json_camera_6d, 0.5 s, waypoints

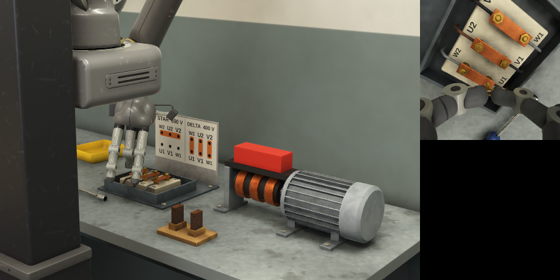R -189 63 1730, -6 97 24, -14 23 -96, 2, tips 0 -15 158, 30 105 172, 0 11 161, -30 101 173. Base. Camera 573, 1 -97 -26
{"arm": {"position": [-0.189, 0.063, 1.730], "rotation": [0.989, 0.094, -0.118, -0.137, 0.225, -0.965], "gripper": 0.002, "thumb": [0.000, -0.015, 0.158], "index": [0.030, 0.105, 0.172], "middle": [0.000, 0.011, 0.161], "ring": [-0.030, 0.101, 0.173]}, "base": [0.000, 0.000, 0.000]}

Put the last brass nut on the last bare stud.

{"arm": {"position": [-0.188, 0.072, 1.733], "rotation": [0.989, 0.093, -0.118, -0.137, 0.226, -0.965], "gripper": 0.000, "thumb": [0.000, -0.011, 0.156], "index": [0.030, 0.111, 0.168], "middle": [0.000, 0.005, 0.158], "ring": [-0.030, 0.101, 0.174]}, "base": [0.000, 0.000, 0.000]}
